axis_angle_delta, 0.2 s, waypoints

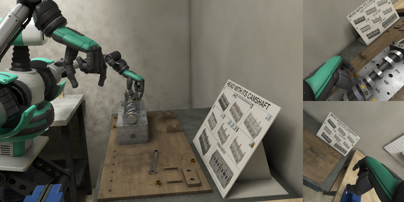R 347 -347 1215, 0 0 -100, 100 1 0, 30, tips 15 16 125, 15 78 126, 6 44 74, -10 40 66, -22 39 59. L 461 280 1013, 1 -14 -99, -98 20 -4, 5, tips 15 -32 125, 16 -61 126, 7 -44 66, -10 -42 58, -21 -41 53. Base. Camera 466 -1036 1341, 5 97 -26, 100 -6 -5

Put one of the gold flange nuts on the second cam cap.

right position: 0.1 0.0 0.0; gripper: 3.0; thumb: 0.0 0.0 0.0; middle: 0.0 0.0 0.0; ring: 0.0 0.0 0.0; little: 0.0 0.0 0.0
left position: 0.1 0.0 0.1; rotation: 0.08 -0.02 1.00 27.6; gripper: 0.8; thumb: 0.1 0.3 0.0; index: 0.0 -0.1 0.0; middle: 0.0 0.0 -0.1; ring: 0.0 0.0 0.0; little: 0.0 -0.1 0.0
base: 0.0 0.0 0.0
